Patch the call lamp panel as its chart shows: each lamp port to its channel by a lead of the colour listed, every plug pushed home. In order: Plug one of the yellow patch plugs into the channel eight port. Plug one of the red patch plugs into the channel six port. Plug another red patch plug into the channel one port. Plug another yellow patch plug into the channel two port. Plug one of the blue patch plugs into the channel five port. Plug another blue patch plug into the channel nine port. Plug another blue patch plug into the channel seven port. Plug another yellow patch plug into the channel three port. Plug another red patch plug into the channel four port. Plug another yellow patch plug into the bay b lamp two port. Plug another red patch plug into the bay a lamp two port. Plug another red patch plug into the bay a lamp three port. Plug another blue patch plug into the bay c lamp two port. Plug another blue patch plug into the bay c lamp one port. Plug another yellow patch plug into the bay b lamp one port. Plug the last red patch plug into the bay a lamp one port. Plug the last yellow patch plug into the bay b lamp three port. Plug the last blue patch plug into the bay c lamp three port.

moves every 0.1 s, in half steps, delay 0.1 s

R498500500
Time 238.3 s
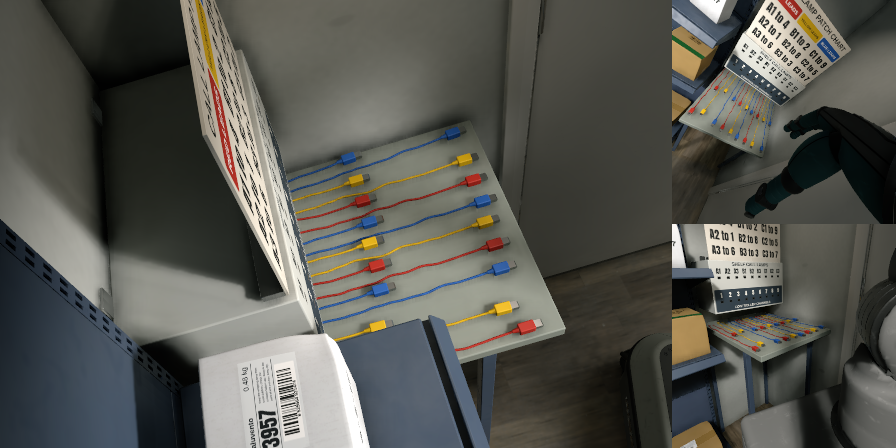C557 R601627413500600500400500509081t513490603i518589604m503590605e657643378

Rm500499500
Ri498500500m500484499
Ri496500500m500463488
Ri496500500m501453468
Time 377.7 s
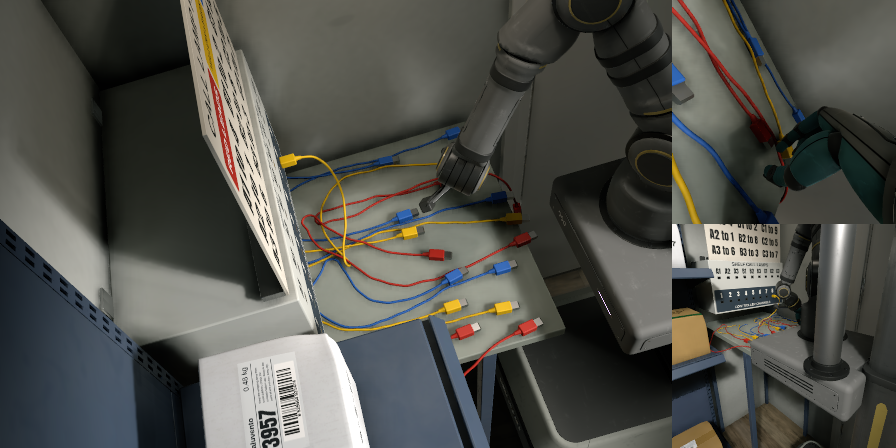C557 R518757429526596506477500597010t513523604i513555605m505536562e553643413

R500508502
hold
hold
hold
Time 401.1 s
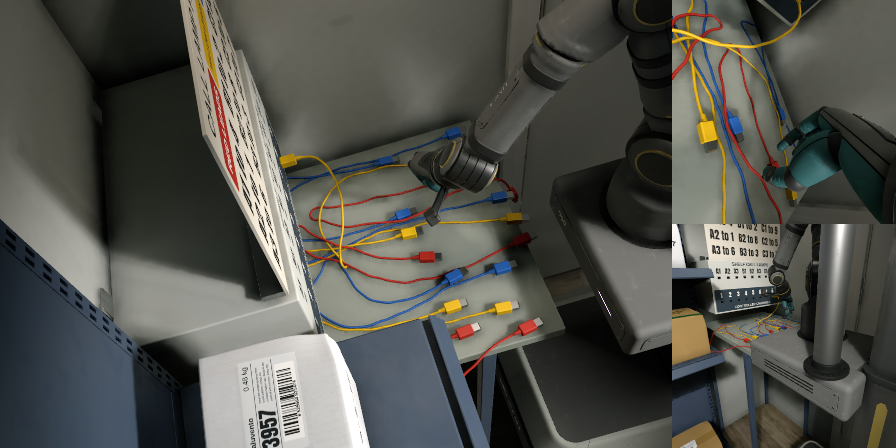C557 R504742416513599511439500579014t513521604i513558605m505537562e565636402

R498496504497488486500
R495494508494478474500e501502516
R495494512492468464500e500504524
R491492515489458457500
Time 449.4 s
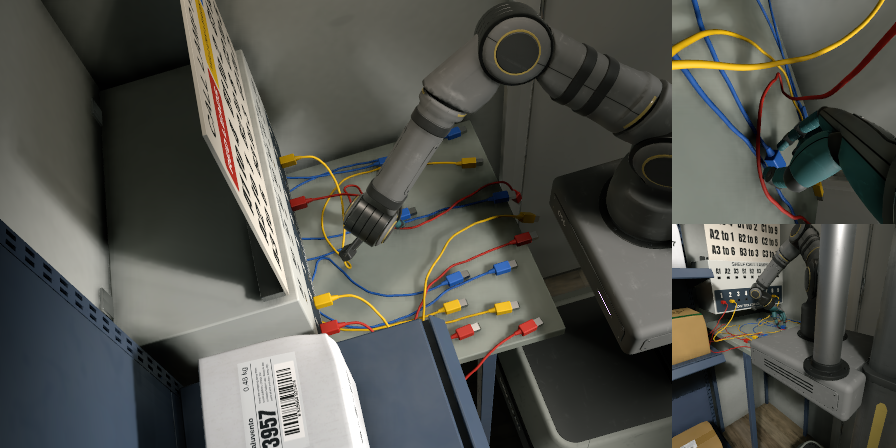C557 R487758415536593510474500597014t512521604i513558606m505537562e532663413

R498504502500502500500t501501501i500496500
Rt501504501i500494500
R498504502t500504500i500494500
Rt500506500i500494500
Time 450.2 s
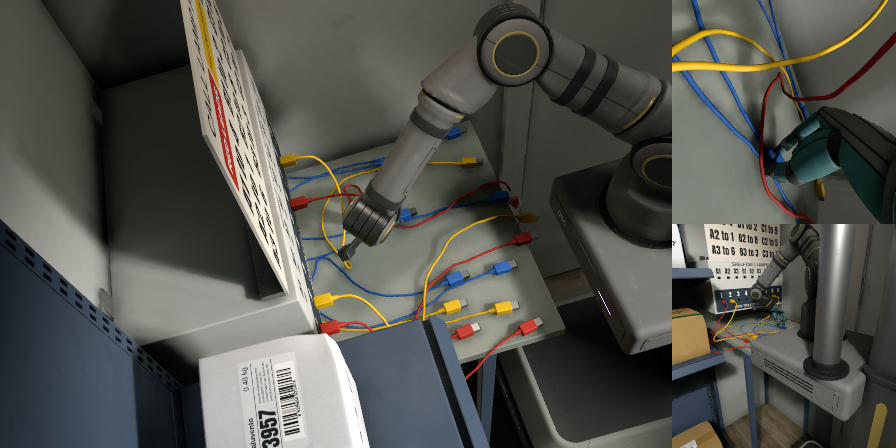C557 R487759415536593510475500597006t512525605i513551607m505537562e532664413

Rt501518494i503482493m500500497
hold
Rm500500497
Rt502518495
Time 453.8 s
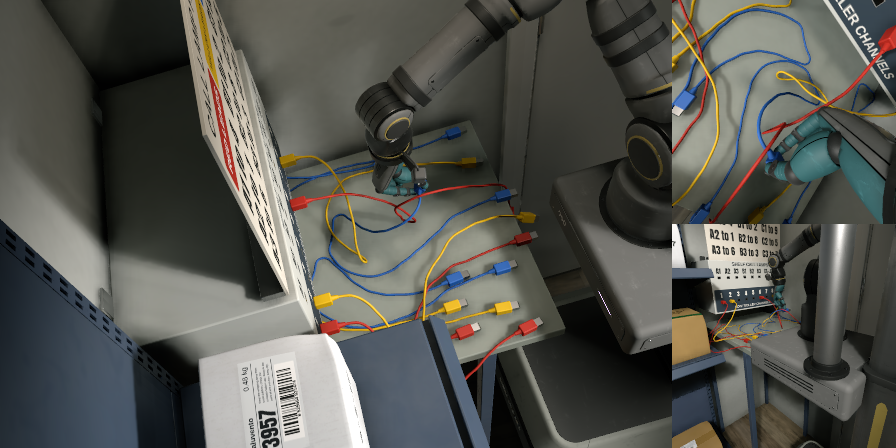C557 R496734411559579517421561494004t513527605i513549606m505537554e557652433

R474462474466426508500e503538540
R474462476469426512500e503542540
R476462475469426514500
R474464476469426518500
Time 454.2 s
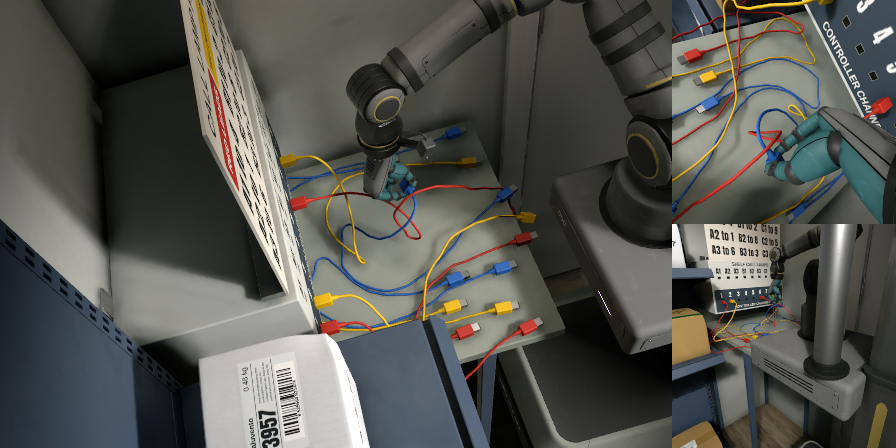C557 R492728407547585524429553453004t513527605i513549606m505537554e558657438

R474468478471428522500
R473472480471428524500
R471476480472428528500
R467482480472430532500e490560531
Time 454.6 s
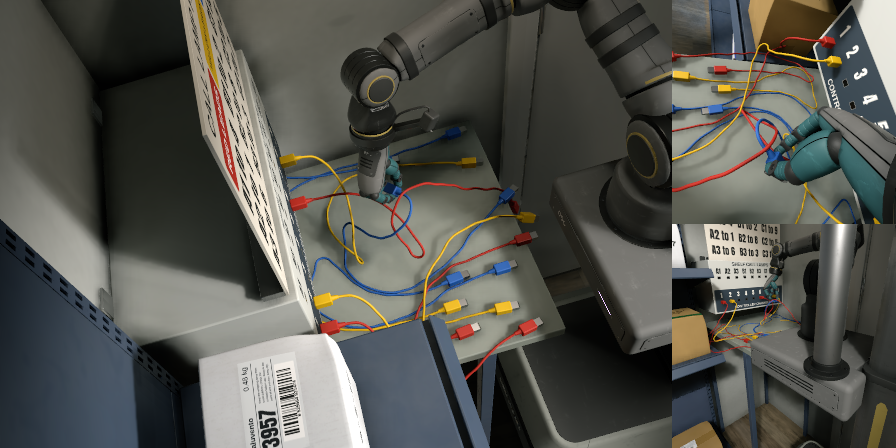C557 R487724404527593525449536422004t513527605i513549606m505537554e558664444

R465488482474432536500e488566529
R463492482474434538500
R461494485475434542500
R459496485477436544500
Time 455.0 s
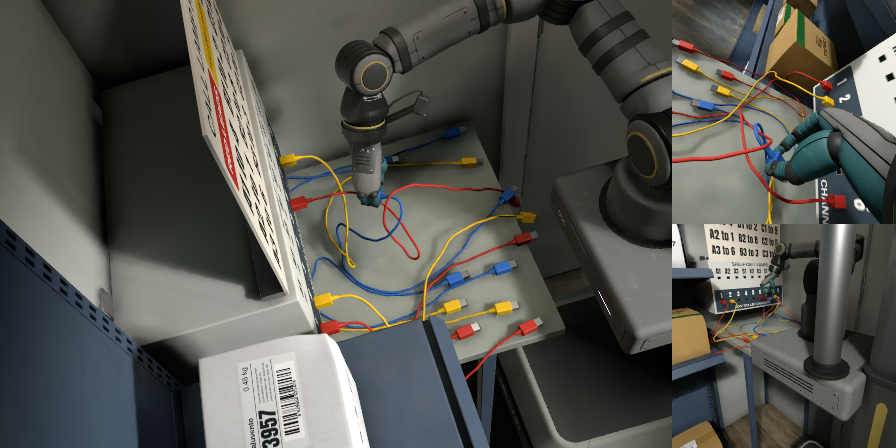C557 R481722400501599516477516404004t513527605i513549606m505537554e556673448

R459498485479440545500
R457502485481446545500
R453506485483456539500
R447510485486466531500
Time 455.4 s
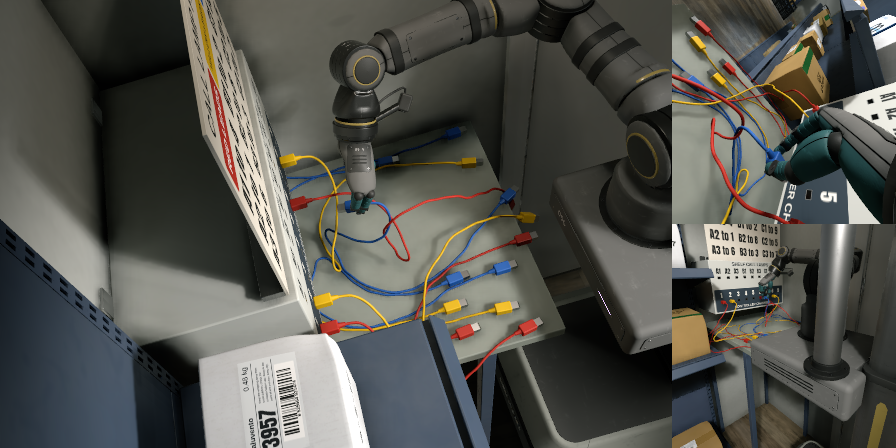C557 R474721398474597501507503400004t513527605i513549606m505537554e554683450

R443514486491478521500
R443516486
R453514487
R465512490
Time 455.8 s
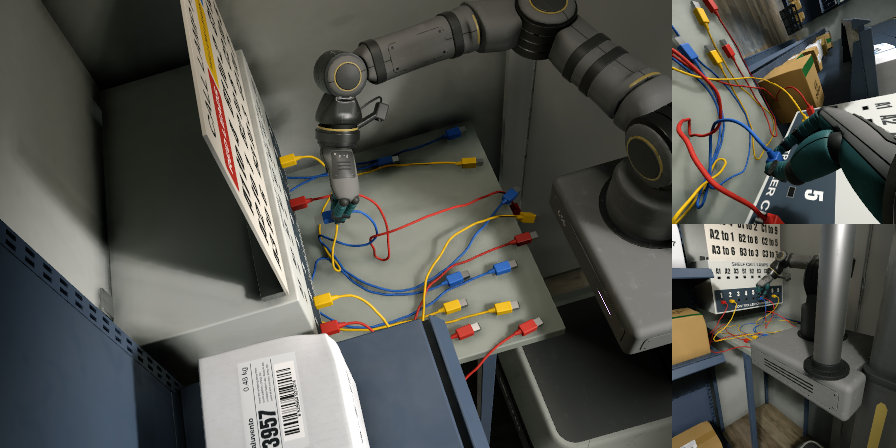C557 R465723395464593492519499402004t513527605i513549606m505537554e549689448

R480506493
hold
R496500498
R498500500
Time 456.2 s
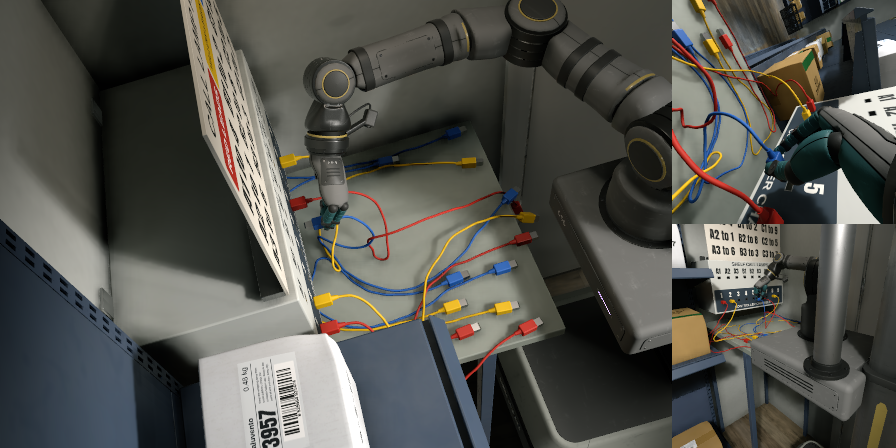C557 R461725394463593492519499402004t513527605i513549606m505537554e545690446

hold
hold
hold
hold
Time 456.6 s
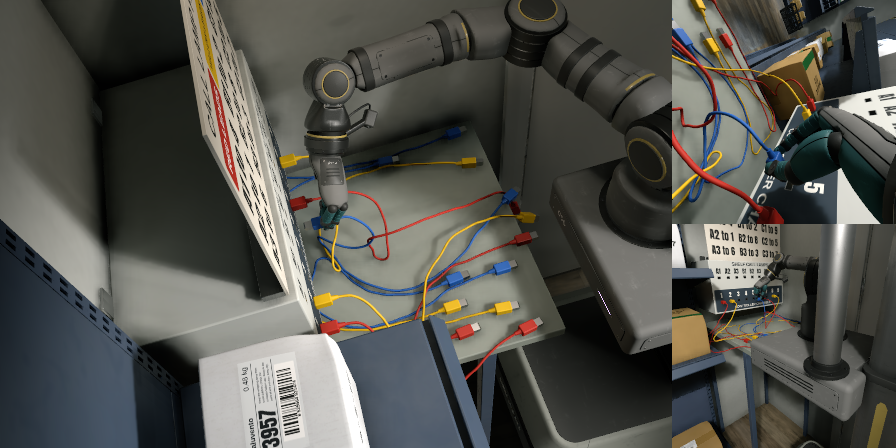C557 R461725394463593492519500402004t513527605i513549606m505537554e545690446

hold
hold
R496498500494498498500
R492498503488496499500
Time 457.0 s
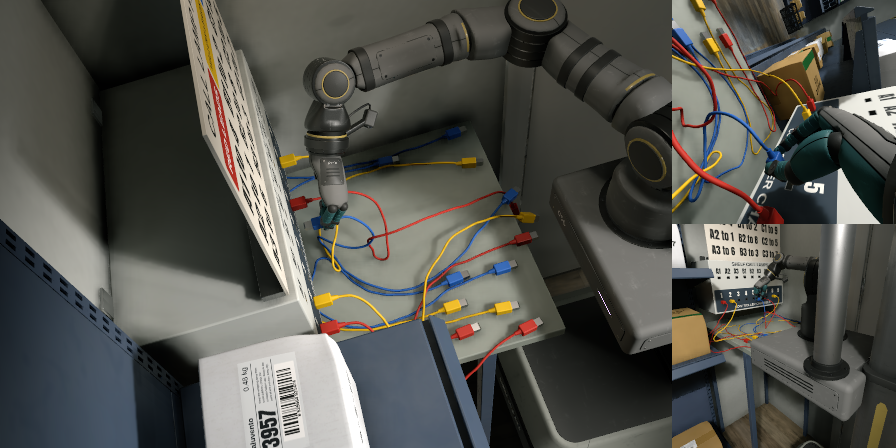C557 R461725394463593492519500402004t513527605i513549606m505537554e545690446

R486498501
R484500499492498499500
R486500497
R486500497
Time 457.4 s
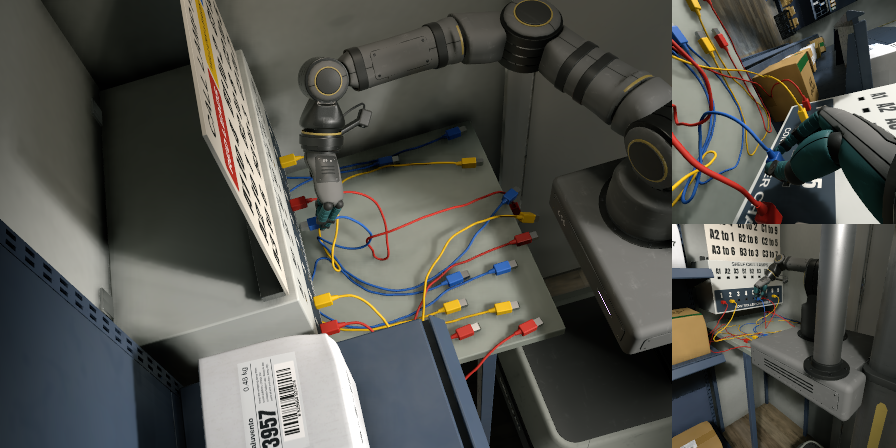C557 R459725394464592487521494402004t513527605i513549606m505537554e543692445

R488498497
R488498497
R488498497
R488500497e489506491
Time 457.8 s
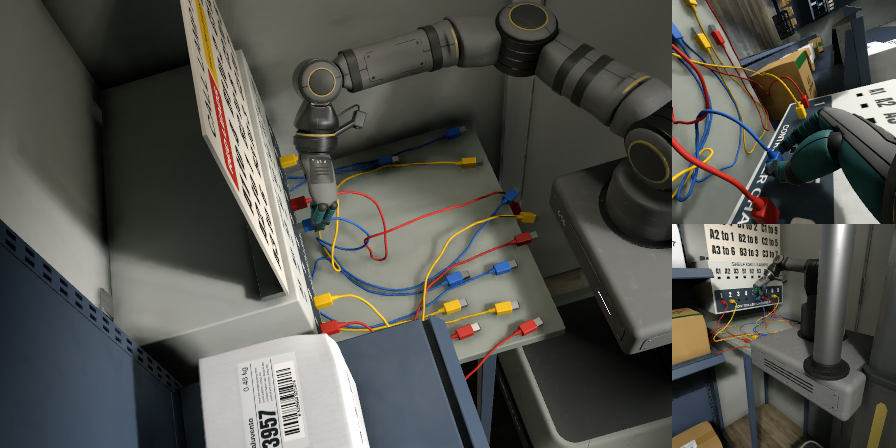C557 R458724394464592486521493402004t513527605i513549606m505537554e541692443

Re490508493
hold
R494500498
hold
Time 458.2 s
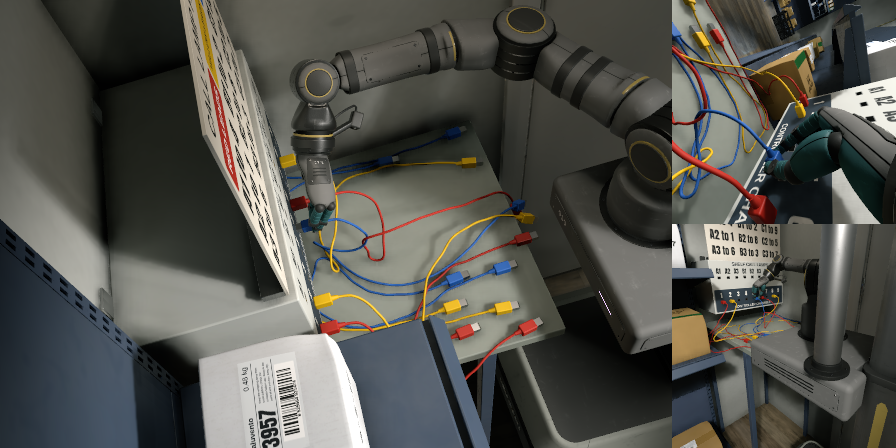C557 R457724394465592486521493402004t514527605i513549606m505537554e540693442

hold
hold
hold
hold
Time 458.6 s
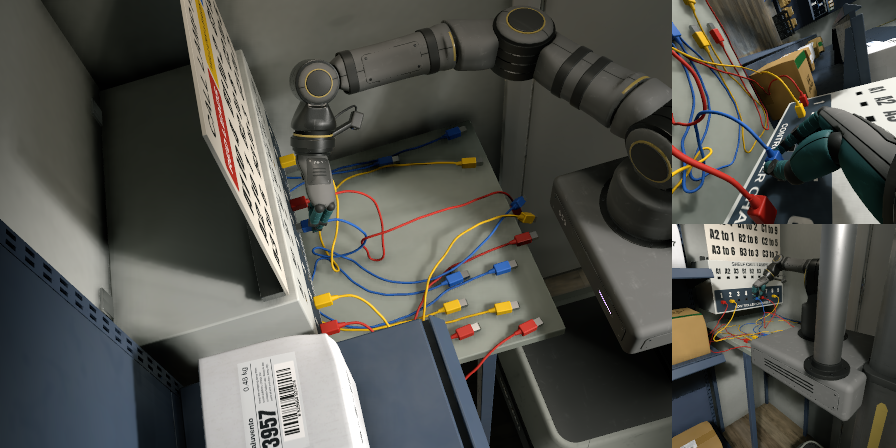C557 R457724394465592486521493402004t514527605i513549606m505537554e540693442

hold
hold
R494500500t500521492i504479491
R492500503t502532485i507468482
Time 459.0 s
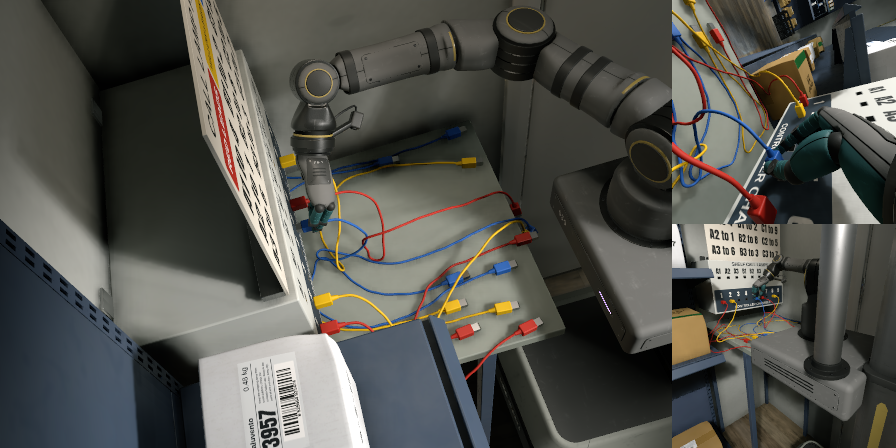C557 R457724394465592486521493402004t514527605i513549606m505537554e540693442

R488500505t504540477i509461473
R484502505t504540476i509460472
R482502505
R480502505t505539477
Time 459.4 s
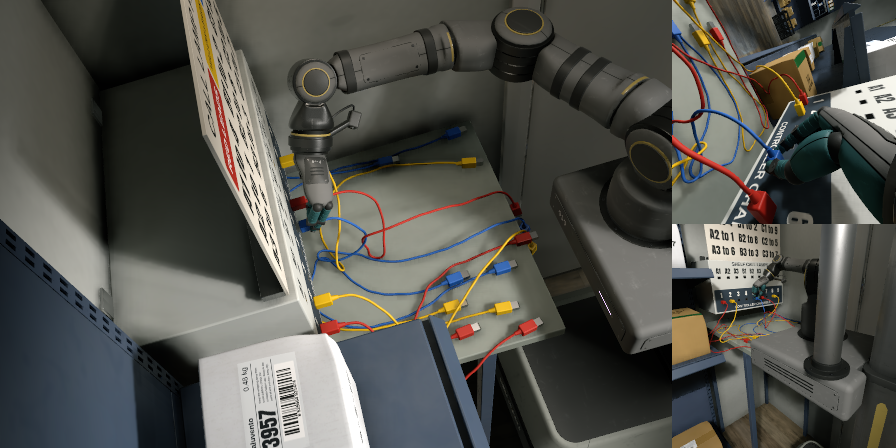C557 R456724394465592486521493402002t513528605i514550606m505537554e540693442

R476502506
R474502504
R472502502
R472502500
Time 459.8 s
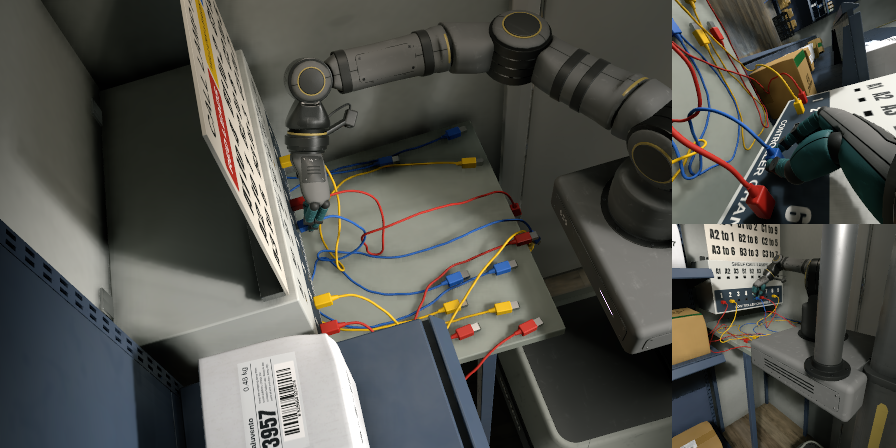C557 R455724394465593486522493403002t514530604i514551607m505537553e538693440

R476502500
R478502499
hold
R482502499
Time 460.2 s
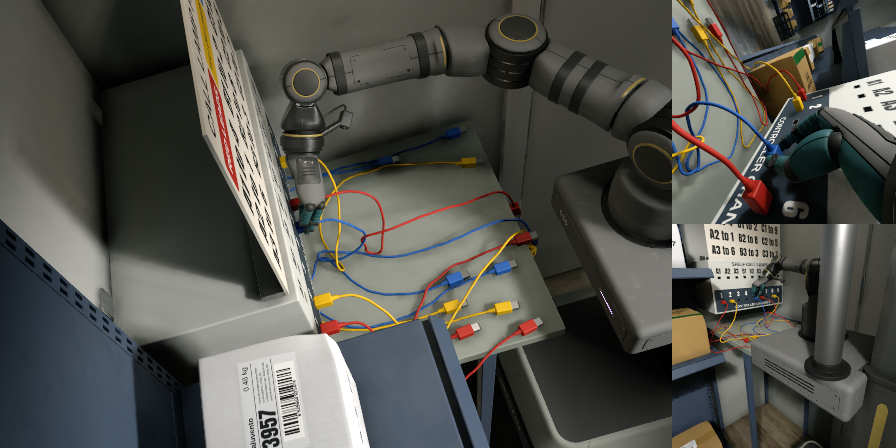C557 R453724394465593486522493403001t518532604i514553607m505537553e536692438

hold
hold
hold
hold
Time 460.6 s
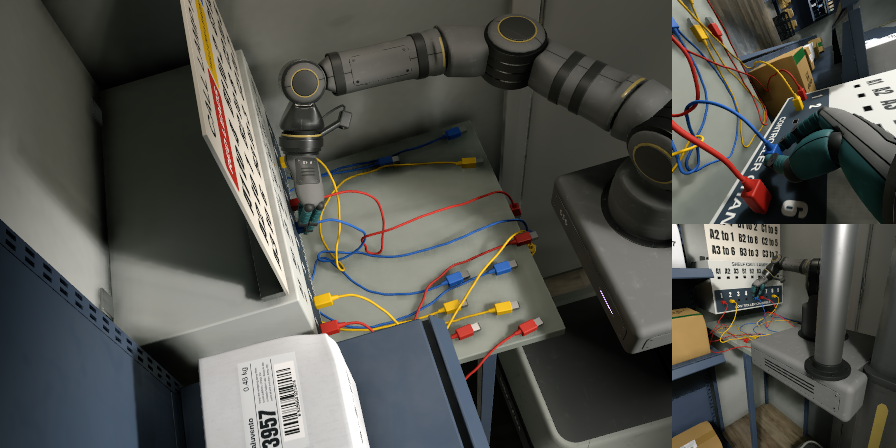C557 R453724394465593486522493403001t519532604i514553607m505537553e536692438

hold
hold
hold
hold
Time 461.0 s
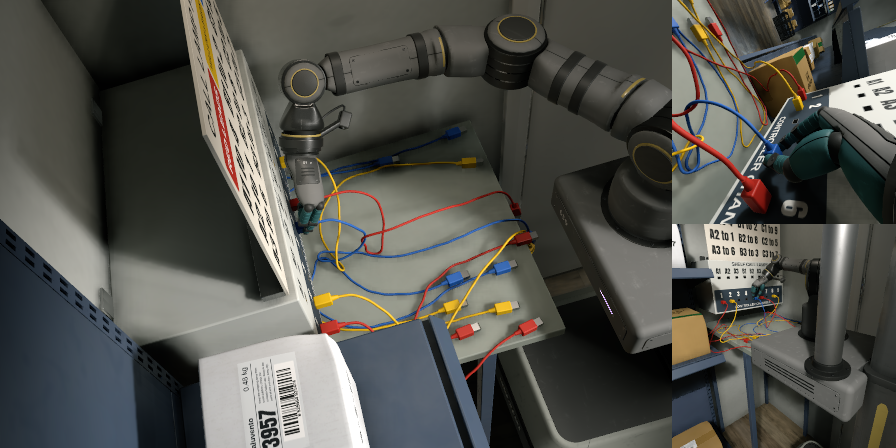C557 R453724394465593486522493403001t519532604i514553607m505537553e536692438

hold
hold
hold
hold
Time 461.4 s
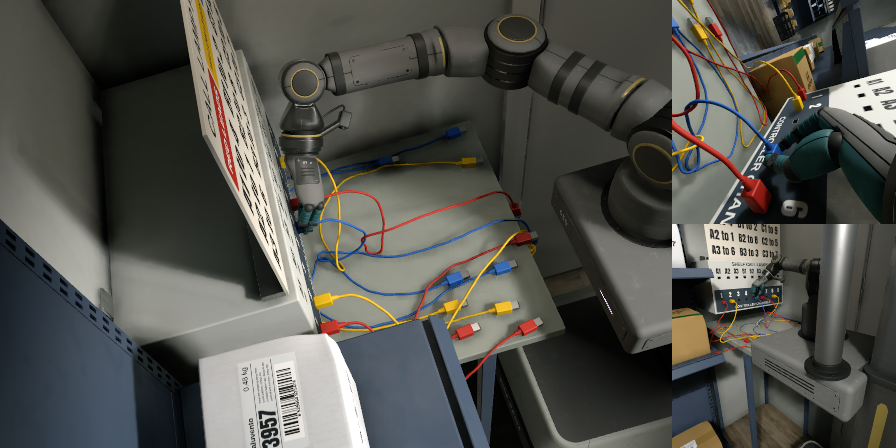C557 R453724394465593486522493403001t519532604i514553607m505537553e536692438

hold
hold
hold
hold
